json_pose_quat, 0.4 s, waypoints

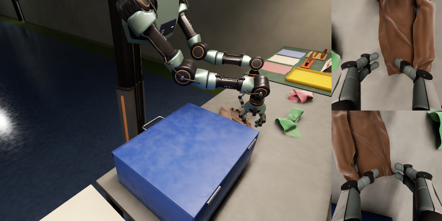R 610 -80 892, 6 30 -95, 100 -1 6, 35, tips 0 -26 146, 12 25 147, -12 26 146. L 595 83 893, 3 -31 -95, -100 -1 -3, 35, tips 0 27 146, 12 -26 147, -12 -25 146. Base. Camera 484 -966 1458, -29 79 -54, 94 35 0
{"right": {"position": [0.610, -0.080, 0.892], "rotation": [0.088, -0.700, -0.697, -0.130], "gripper": 0.035, "thumb": [0.000, -0.026, 0.146], "index": [0.012, 0.025, 0.147], "middle": [-0.012, 0.026, 0.146]}, "left": {"position": [0.595, 0.083, 0.893], "rotation": [0.100, 0.699, -0.698, 0.121], "gripper": 0.035, "thumb": [0.000, 0.027, 0.146], "index": [0.012, -0.026, 0.147], "middle": [-0.012, -0.025, 0.146]}, "base": [0.000, 0.000, 0.000]}

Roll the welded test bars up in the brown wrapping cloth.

{"right": {"position": [0.599, -0.080, 0.898], "rotation": [0.084, -0.699, -0.697, -0.134], "gripper": 0.034, "index": [0.012, 0.026, 0.147]}, "left": {"position": [0.585, 0.083, 0.899], "rotation": [0.096, 0.698, -0.699, 0.125]}, "base": [-0.036, 0.000, 0.001]}
